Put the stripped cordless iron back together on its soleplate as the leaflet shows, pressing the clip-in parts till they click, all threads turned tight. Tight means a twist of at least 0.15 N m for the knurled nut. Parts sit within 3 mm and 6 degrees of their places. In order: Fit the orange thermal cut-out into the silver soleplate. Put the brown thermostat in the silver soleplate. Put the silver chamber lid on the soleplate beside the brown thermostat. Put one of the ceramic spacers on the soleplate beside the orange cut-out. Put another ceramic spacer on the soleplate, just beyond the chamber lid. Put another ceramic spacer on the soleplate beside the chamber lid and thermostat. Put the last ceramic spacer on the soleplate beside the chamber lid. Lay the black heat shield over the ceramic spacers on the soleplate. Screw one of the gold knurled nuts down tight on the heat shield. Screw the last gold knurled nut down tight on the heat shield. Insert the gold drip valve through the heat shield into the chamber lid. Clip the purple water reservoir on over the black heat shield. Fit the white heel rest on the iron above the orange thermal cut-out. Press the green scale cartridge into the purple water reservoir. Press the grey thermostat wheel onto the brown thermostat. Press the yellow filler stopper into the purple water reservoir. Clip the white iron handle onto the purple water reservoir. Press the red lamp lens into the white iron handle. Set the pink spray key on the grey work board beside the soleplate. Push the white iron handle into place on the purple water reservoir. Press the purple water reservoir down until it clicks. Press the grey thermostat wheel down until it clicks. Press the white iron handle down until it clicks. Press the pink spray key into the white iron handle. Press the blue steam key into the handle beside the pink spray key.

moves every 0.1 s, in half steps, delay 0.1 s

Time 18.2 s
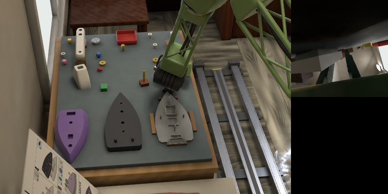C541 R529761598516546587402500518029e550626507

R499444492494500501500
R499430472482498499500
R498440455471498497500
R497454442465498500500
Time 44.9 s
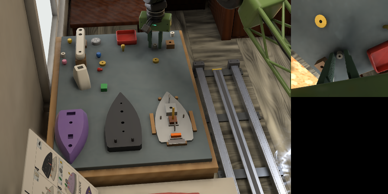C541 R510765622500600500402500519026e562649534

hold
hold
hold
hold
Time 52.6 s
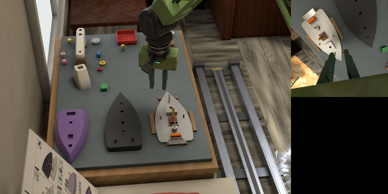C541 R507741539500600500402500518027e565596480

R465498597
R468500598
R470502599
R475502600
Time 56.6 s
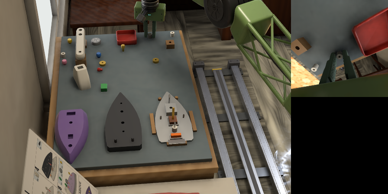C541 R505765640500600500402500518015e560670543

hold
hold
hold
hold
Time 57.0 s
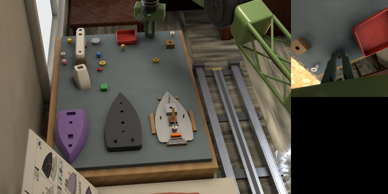C541 R505765640500600500402500518014e560670543

R501474497
R502448488
R505430465500498500500
R508430442500494500500
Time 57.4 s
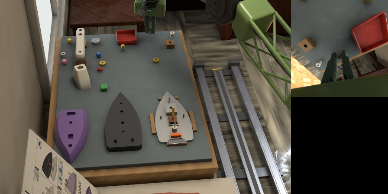C541 R505756636500600500401500517014e561661540

R513440423500492500500
R515458411500492500500
R514472405497492499500
R515478402497492499500
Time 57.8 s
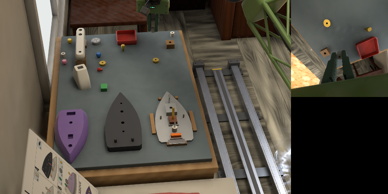C541 R508746617500600500401500511014e564637527

R514486401500492500500
R514490401500492500500
R516494400497492499500
R514498401497492499500
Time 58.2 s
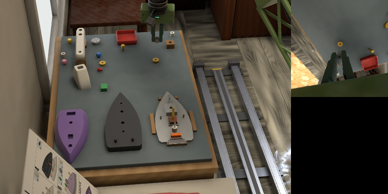C541 R512744595500600500400500505014e567620513

R514498401500492500500
R514500401500492500500
R516502400497492499500
R514504401497492499500
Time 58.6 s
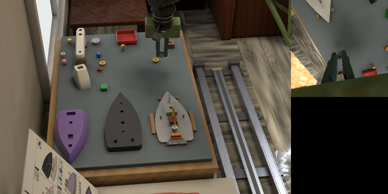C541 R515744572500600500400500498014e568607500

R515506402500492500500
R515510402500492500500
R514514405497494499500
R513520412497496499500
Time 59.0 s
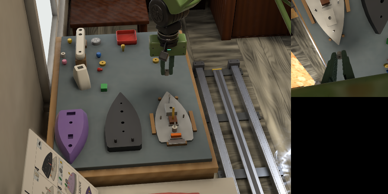C541 R518746551500600500400500493014e569599489

R510526437
R506526467
R501522487
R500514496
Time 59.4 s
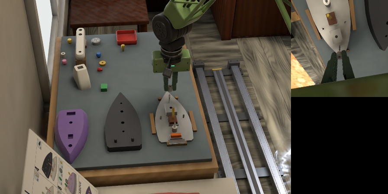C541 R519752541500600500400500492014e567598487

R500506500
hold
hold
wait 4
R500504500
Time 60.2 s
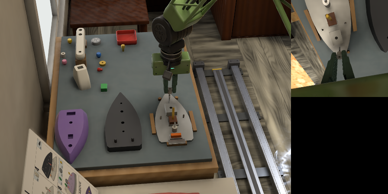C541 R519752541500600500400500492014e567599487

R500508500
R500510500
R500510500
R500510500
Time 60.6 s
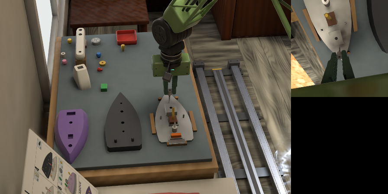C541 R519754541500600500400500492014e566600488

R500512500
R500512500
R500510500
R500510500
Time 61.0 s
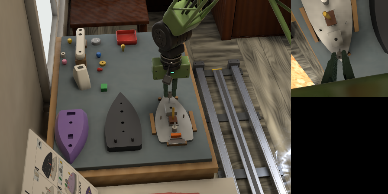C541 R519757541500600499400500492014e565601489

R498510501
R498510501
R500510500
R500512500
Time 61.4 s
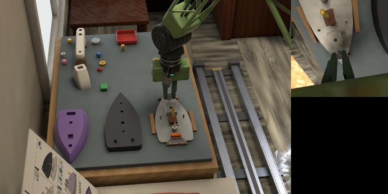C541 R519759541500600500400500492014e564602490

R500512500
R500512500
R500510500
R500510500
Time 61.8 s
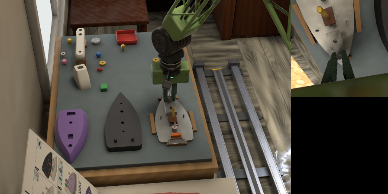C541 R519762541500600500400500492014e563604491

R500510500
R501508502
R500504500
hold
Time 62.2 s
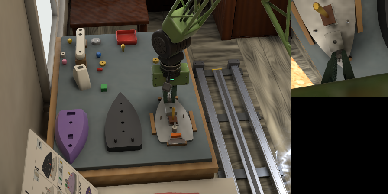C541 R519763541500600500400500492014e562605492

R500502500
hold
R500502500502500499510
R500502500502500499509
hold
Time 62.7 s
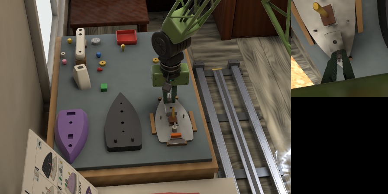C541 R519764541500600501400500492024e562605492

hold
R500486500
R501464502
R503446518500508500500
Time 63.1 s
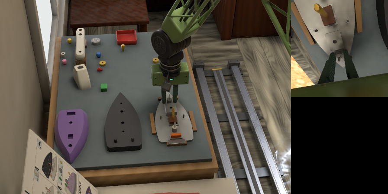C541 R519760542500600500400500492024e564603490

R504444544500518500500
R505456563498526501503
R507470573500532500500
R507482577500534500500
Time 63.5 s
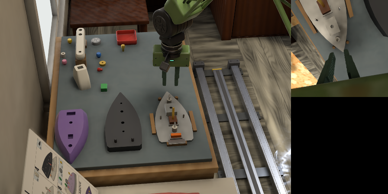C541 R521750554500600500401500511027e569601493

R505490578500532500500
R508496579500532500500
R508500579500534500500
R508502579503534501500
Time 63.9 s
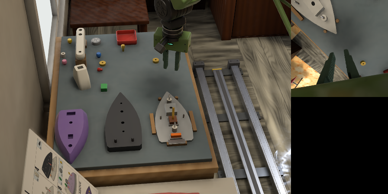C541 R522748572500600499407500536027e571607502

R507504577503532501500
R507506577500532500500
R508512579500532500500
R506520571500526500500
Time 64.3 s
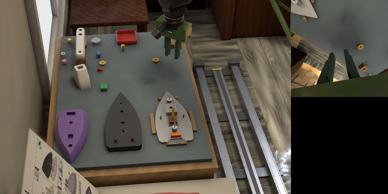C541 R524750589500600500419500558027e572615512

R505526552502514499500
R503522532502506499500
hold
R501500502
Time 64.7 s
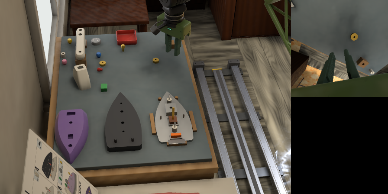C541 R525754597500600500423500564027e572621518

hold
hold
B503497500
B512489499
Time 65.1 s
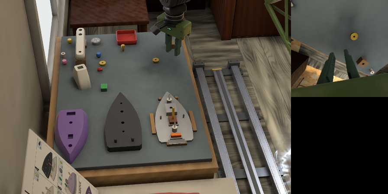C541 R525754597500600500423500564027e572621518

B524479498
B533471497
B535469497
B531472498
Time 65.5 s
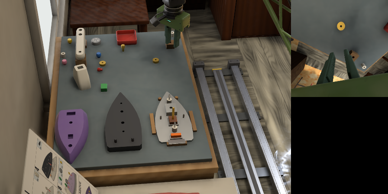C541 R525754616500600500423500564027e571621536

B522480499
B510492499
hold
hold
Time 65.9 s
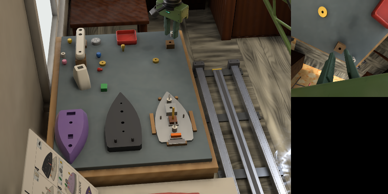C541 R524754624500600500424500564027e571621544

hold
hold
hold
R502492525500508500500
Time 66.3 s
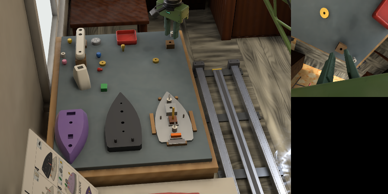C541 R525754623500600500424500564027e571621544

R506488554500518500500
R509498572500528500500
R509510577500532500500
R508524560500524500500
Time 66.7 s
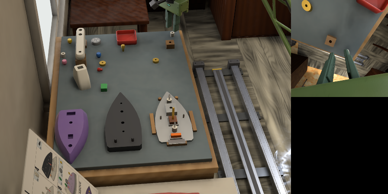C541 R526753638500600500437500578027e572629551

R506532534501516502500
R499526513
R499516503500502500500
hold
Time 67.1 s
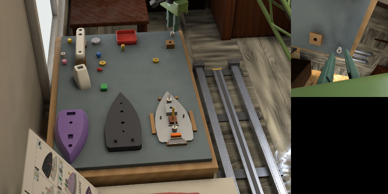C541 R527759642500600500443500582027e572634556

R500502500
hold
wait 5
R499514498
R498526496
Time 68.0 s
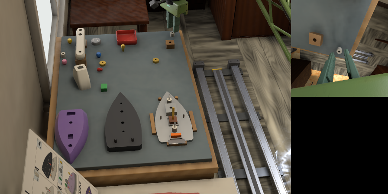C541 R527759642500600500443500582027e572635556

R499530498
R500524500
R500514500
hold
